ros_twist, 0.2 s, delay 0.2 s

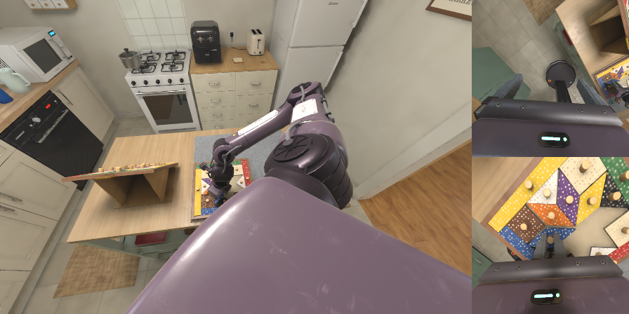R 327 -280 57, 17 0 -99, 4 -100 0, 13. L 510 223 452, 0 0 -100, 0 -100 0, 110. Base. Head -57 52. Camera 97 -63 718, 33 -51 -79, -84 -54 0

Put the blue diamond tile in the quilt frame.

right_twist: {linear: {x: 0.000, y: -0.001, z: -0.005}, angular: {x: 0.00, y: 0.00, z: 0.03}}
right_gripper: {position: 0.008}
left_twist: {linear: {x: -0.001, y: -0.002, z: 0.000}, angular: {x: 0.00, y: 0.00, z: 0.00}}
left_gripper: {position: 0.110}
cmd_vel: {linear: {x: 0.000, y: 0.000}, angular: {z: 0.00}}
head: {pan: 0.00, tilt: 0.00}
